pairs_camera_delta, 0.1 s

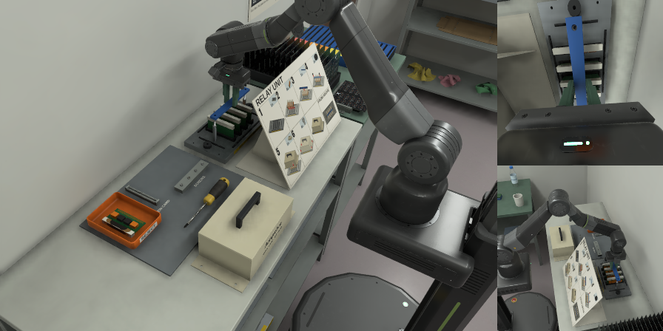R -58 -210 1420, -5 74 68, -86 -37 35, 21. Base. Camera 934, 5 -74 -68

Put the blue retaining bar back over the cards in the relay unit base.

position x=-1 y=+2 z=+2 grip=-21 | base forward=+0 left=+0 turn_left=+0.0
